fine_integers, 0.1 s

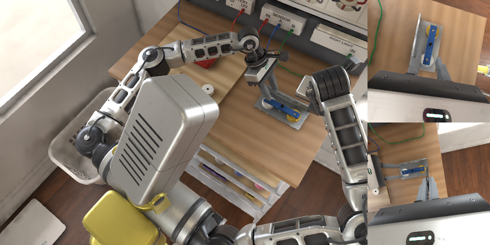R 489 -212 221, 43 1 -90, 7 -100 3, 4. L 548 -66 78, 3 -53 -84, -100 -5 0, 36. Base. Camera -25 -228 901, 33 34 -88, 63 -78 -7
48885,-21167,22121,30520,1176,6898,415,54794,-6577,7790,19509,-18600,5667,3575,0,0,0

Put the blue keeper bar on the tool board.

48462,-21869,22704,30296,1480,7362,0,54822,-6541,7757,19482,-18586,5682,3575,-6,3,1
